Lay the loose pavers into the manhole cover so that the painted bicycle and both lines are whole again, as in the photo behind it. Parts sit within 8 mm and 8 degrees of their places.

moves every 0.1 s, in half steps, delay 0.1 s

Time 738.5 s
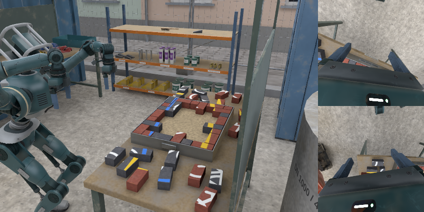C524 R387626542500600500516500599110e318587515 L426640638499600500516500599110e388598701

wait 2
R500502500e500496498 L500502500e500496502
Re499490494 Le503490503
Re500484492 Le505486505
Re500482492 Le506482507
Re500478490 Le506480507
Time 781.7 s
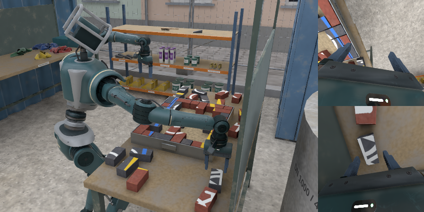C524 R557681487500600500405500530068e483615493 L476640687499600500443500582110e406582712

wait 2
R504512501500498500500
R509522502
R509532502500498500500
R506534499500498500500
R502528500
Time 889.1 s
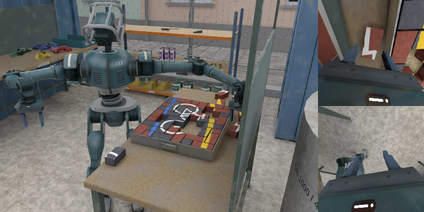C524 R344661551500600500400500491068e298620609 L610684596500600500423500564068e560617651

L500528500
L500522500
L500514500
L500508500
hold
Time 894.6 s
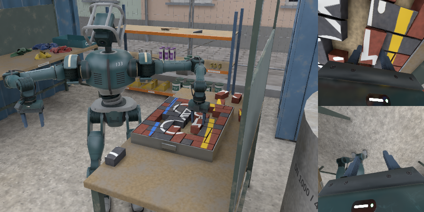C524 R344661551500600500400500491068e298620609 L553682594500600500591500458052e559618668

L500508502
L500502502
hold
L498498500
hold
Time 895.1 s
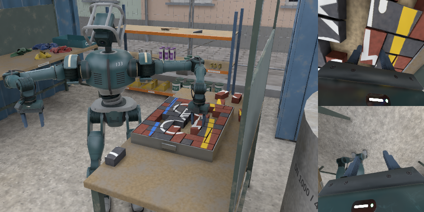C524 R344661551500600500400500491068e298620609 L553684594500600500591500458052e559618668

hold
L500498500500500500516
hold
hold
hold
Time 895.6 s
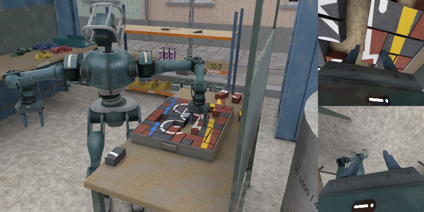C524 R344661551500600500400500491068e298620609 L553684594500600500591500458067e559618668

hold
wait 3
L488470492500504500500
L470442484500514500500
L437444465500540500500
L408464449500566500500
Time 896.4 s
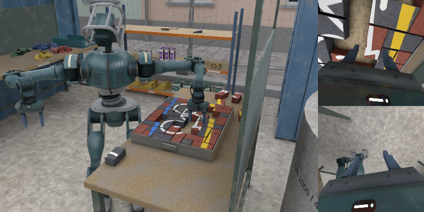C524 R344661551500600500400500491068e298620609 L550678592500600500589500454068e559618666

L394482442500582500500
L395494444500590500500
L397498446500592500500e494494401
Re500494498 L397500444500592500500e484492397
L395500444500594500500e478492396
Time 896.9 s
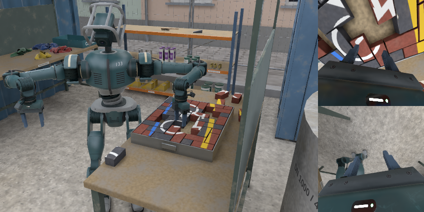C524 R344661551500600500400500491068e298620609 L527673580500600500543500410068e559618644

L397500444500594500500e467494393
L397500446500592500500
L397500446500592500500
L397500446500592502500
L397500444498592502500
